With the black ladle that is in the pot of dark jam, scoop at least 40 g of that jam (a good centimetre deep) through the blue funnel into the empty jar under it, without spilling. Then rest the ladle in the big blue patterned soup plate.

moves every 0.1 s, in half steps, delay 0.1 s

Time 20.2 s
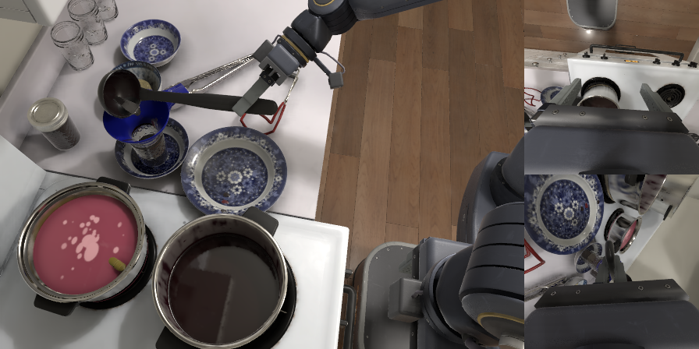C563 R493648354432551448492424436007e601581374 L543621263500600500480500402110e611568225

hold
hold
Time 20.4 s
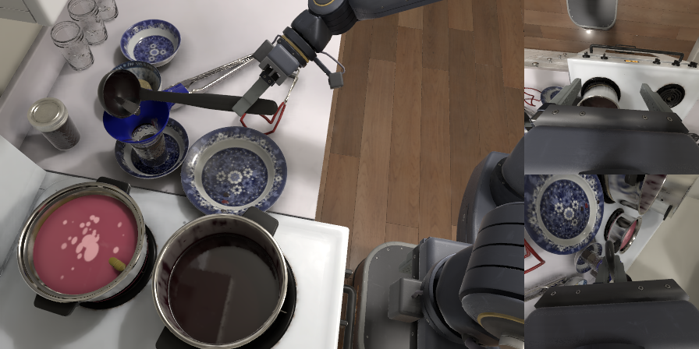C563 R493648354432551448492424436007e601581374 L543621263500600500480500402110e611568225

hold
hold
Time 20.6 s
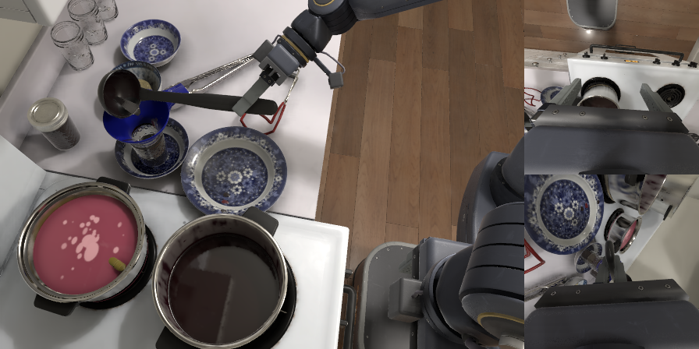C563 R493648354432551448492424436007e601581374 L543621263500600500480500402110e611568225

hold
hold
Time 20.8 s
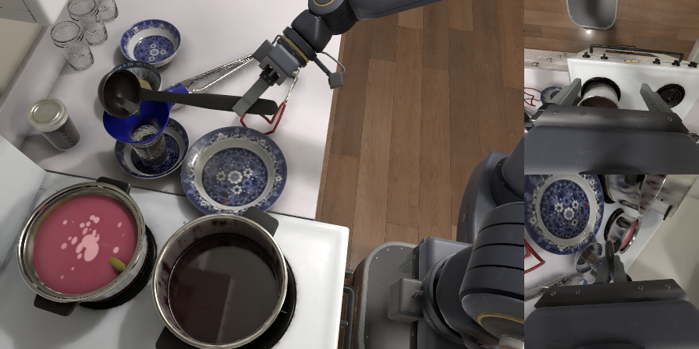C563 R493648354432551448492424436007e601581374 L543621263500600500480500402110e611568225

hold
hold
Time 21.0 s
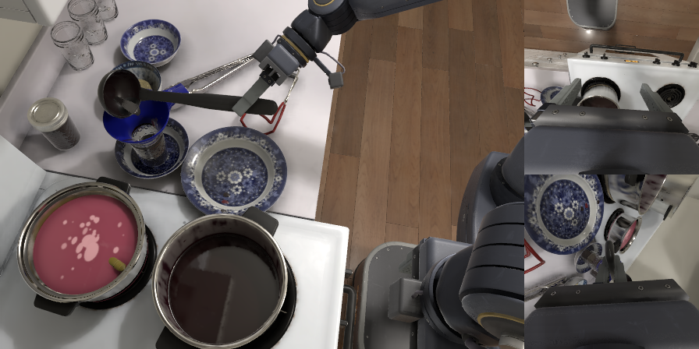C563 R493648354432551448492424436007e601581374 L543621263500600500480500402110e611568225

hold
hold
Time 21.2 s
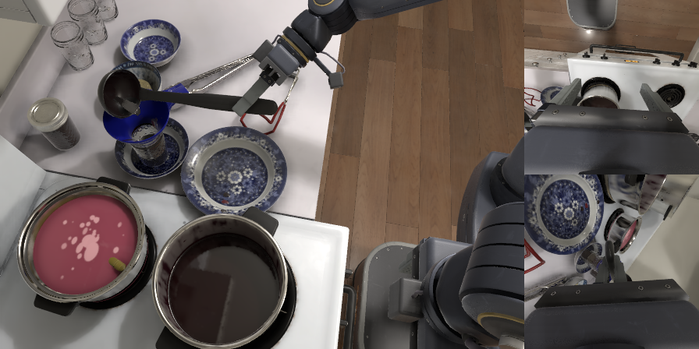C563 R493648354432551448492424436007e601581374 L543621263500600500480500402110e611568225

hold
hold
